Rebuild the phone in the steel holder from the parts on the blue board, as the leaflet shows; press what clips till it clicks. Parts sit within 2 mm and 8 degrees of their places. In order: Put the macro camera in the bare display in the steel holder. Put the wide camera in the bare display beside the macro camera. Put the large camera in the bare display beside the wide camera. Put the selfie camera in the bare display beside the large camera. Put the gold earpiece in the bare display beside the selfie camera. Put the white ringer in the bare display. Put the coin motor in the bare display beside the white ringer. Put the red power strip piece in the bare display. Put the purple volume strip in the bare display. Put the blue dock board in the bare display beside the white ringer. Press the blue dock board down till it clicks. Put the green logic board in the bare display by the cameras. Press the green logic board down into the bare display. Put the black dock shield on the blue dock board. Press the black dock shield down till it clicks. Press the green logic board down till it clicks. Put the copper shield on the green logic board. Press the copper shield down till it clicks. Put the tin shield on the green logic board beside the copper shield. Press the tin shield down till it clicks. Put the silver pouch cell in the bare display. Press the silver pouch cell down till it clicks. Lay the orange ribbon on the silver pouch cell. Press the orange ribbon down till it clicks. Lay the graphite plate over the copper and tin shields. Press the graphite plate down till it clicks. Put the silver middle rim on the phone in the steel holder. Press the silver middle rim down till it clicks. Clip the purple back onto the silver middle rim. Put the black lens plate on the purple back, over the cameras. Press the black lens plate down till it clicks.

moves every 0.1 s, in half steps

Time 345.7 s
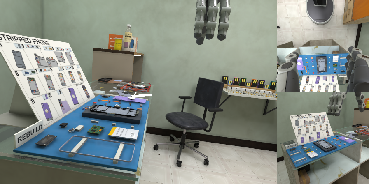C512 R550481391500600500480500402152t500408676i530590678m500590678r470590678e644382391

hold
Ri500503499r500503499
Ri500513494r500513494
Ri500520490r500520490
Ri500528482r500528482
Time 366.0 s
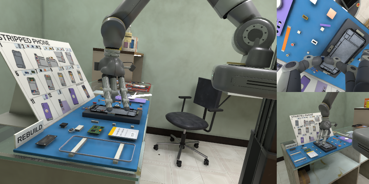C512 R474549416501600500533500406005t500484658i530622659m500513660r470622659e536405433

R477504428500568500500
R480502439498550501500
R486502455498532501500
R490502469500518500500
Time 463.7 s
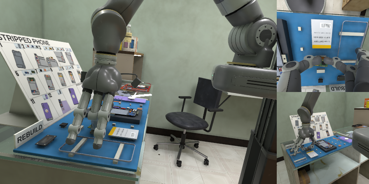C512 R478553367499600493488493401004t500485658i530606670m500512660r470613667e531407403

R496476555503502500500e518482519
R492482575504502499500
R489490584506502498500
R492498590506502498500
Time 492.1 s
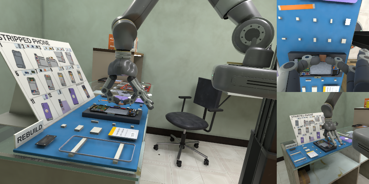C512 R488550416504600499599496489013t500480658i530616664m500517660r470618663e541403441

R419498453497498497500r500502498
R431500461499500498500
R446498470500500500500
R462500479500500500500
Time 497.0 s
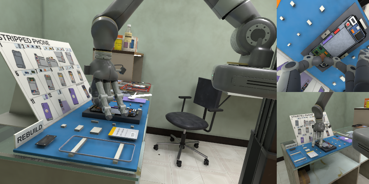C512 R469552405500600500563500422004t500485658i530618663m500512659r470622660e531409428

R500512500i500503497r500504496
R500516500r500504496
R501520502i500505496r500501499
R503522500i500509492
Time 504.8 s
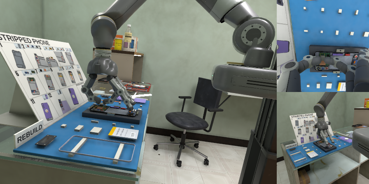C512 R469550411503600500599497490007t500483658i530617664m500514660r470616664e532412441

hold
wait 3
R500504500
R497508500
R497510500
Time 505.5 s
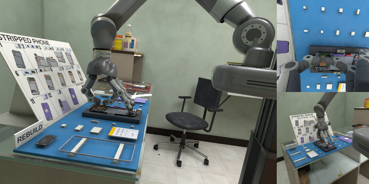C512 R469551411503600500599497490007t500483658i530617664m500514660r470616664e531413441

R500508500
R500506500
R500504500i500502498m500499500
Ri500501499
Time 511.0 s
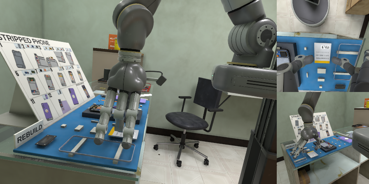C512 R495550365500600500489500401052t500461661i530625657m500537663r470625657e539400400

hold
hold
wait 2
R500504500
R498512501
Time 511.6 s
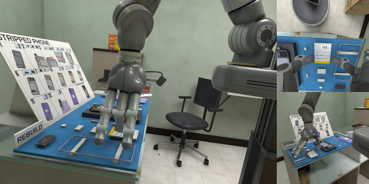C512 R495551365500600500489500401052t500461661i530625657m500537663r470625657e539400400

R498516501
R498518501
R498516501
R498514501497498500500
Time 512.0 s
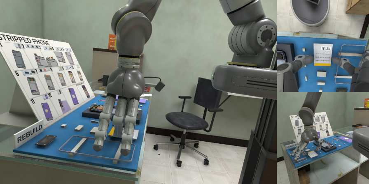C512 R494555365500600500490500401052t500461661i530625657m500537663r470625657e537403399

R500508500
R501504502500500500500
hold
hold
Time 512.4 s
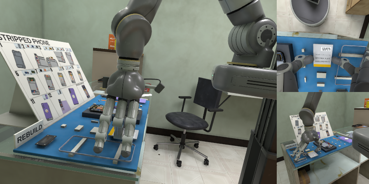C512 R494556365500600500490500400052t500461661i530625657m500537663r470625657e536403400

Rt500505497m500496497
Rt500506497m500495497
hold
Rt500499501m500501500
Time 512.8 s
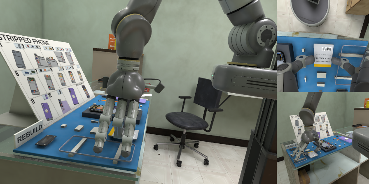C512 R494556365500600500490500400047t500464659i530625657m500535661r470625657e536403400

Rt500500501i500497503m500496499r500498502
Ri500493506r500494505
Rt500501499i500493506r500492506
Rt500502499i500493506r500493506
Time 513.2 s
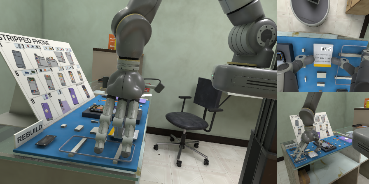C512 R494556365500600500490500400048t500463660i530619662m500534661r470618662e536403400

Ri500492506r500492506
Rr500492506
Ri500497502r500495503
Ri500497502r500496502
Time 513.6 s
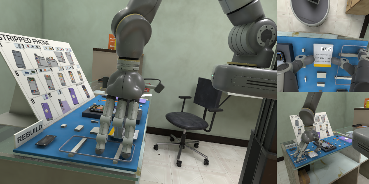C512 R494556365500600500490500400048t500463660i530613667m500534661r470611668e536403400

R499494506i500496502r500496502
R496488514r500495503
R491480533
R485474554i500497502
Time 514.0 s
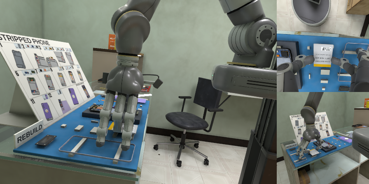C512 R493552371500600500490500400048t500463660i530608669m500534661r470606670e537402403

R482474575
R478478589
R477488592
R478496586
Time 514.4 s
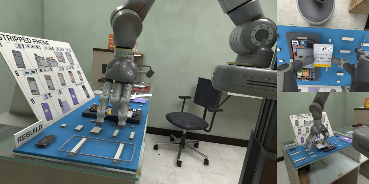C512 R488549387500600499490499400048t500463660i530606671m500534661r470606671e540399414

R481500573
R483502561
R487502544
R492502530
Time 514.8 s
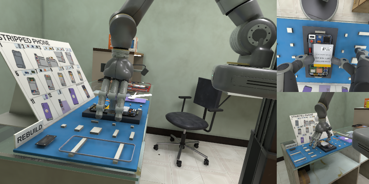C512 R484549402500600499490499400048t500463660i530606671m500534661r470606671e539400422

R496502517
R498502507
hold
hold
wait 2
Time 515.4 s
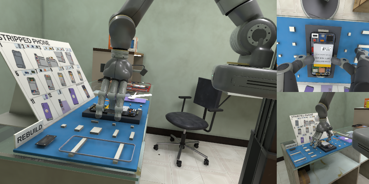C512 R484549403500600500490500400048t500463660i530606671m500534661r470606671e539400423

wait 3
R502502499
R502506499
R500510500
R500510500
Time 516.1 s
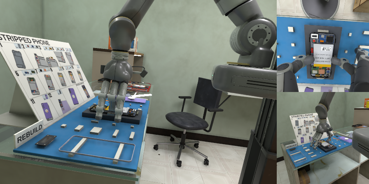C512 R484551403500600500490500400048t500463660i530606671m500534661r470606671e538401422

R500506500
R500502500t500502499m500498499
Rt500501500m500499500
R500500500t500499501m500501501
Rt500499502m500502503
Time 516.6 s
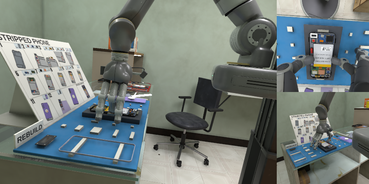C512 R484552403500600500490500400048t500463660i530606671m500534661r470606671e537402422

hold
hold
Rt500499501
hold
R500500500
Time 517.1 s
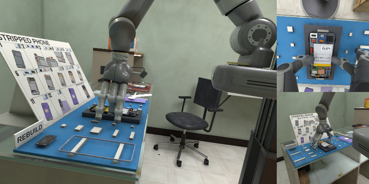C512 R484551403500600500490500400049t500463661i530606671m500536664r470606671e538401422

R501498502t500502498i500519486m500497497r500519486
R501496502t500511496m500489496
hold
Rt500509498m500491499
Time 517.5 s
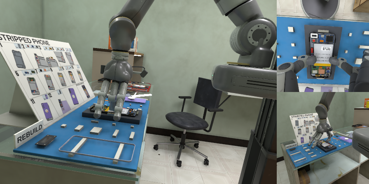C512 R484551403500600500490500400035t500469659i530623659m500528660r470623658e538401422

Rt500508499m500494499
Rm500495500
Rt500501500i500499501m500499499r500499501
Ri500500499m500498500r500501500
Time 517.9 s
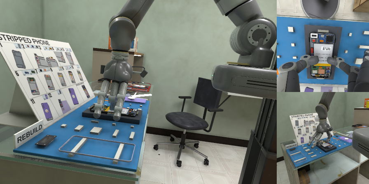C512 R484551403500600500490500400023t500476658i530624657m500522660r470624657e538401422

Ri500499500m500498500r500500501
Rt500500499i500496504m500496499r500495505
Ri500501499m500499500r500499500
Rt500503499i500497503m500497499r500497502
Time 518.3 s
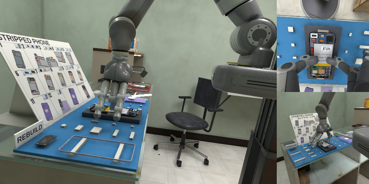C512 R484551403500600500490500400021t500475657i530622659m500520659r470622660e538401422

Rt500501500i500502498m500499500r500503498
Rt500502500i500497502m500497499r500498502
R502500499t500501501i500503498m500502501r500503498
hold
R503502500
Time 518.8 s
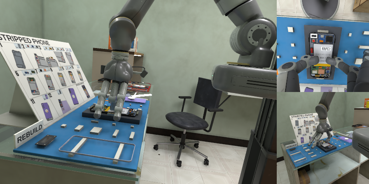C512 R484551403500600500490500400019t500477658i530625657m500519660r470624658e538401422

R504502499
hold
hold
R502500499
hold
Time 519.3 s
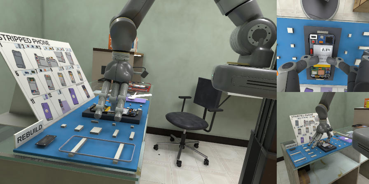C512 R485551403500600500490500400020t500477658i530623658m500520660r470625657e538401422

R503500500
hold
R500504500
R500508500
